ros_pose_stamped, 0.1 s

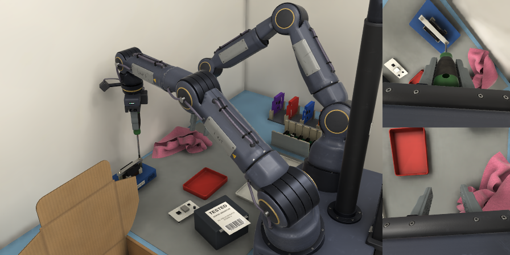R 530 -144 134, 3 34 -94, 100 -8 0, 50. L 657 39 222, 5 -1 -100, 58 -82 4, 32. Base. Camera -202 952 939, 49 -70 -52, -83 -55 -5
right_pose: {position: {x: 0.5295, y: -0.1445, z: 0.1339}, orientation: {x: -0.724, y: -0.668, z: -0.128, w: 0.118}}
right_gripper: {position: 0.0500}
left_pose: {position: {x: 0.6569, y: 0.0391, z: 0.2222}, orientation: {x: 0.953, y: 0.303, z: 0.021, w: 0.013}}
left_gripper: {position: 0.0322}
base: {forward: 0.0000, left: 0.0000, turn_left: 0.000}

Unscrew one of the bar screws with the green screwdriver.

right_pose: {position: {x: 0.5295, y: -0.1447, z: 0.1339}, orientation: {x: -0.724, y: -0.668, z: -0.128, w: 0.118}}
left_pose: {position: {x: 0.6574, y: 0.0388, z: 0.2176}, orientation: {x: 0.929, y: 0.369, z: 0.021, w: 0.011}}
left_gripper: {position: 0.0001}
base: {forward: -0.0002, left: -0.0002, turn_left: 0.000}
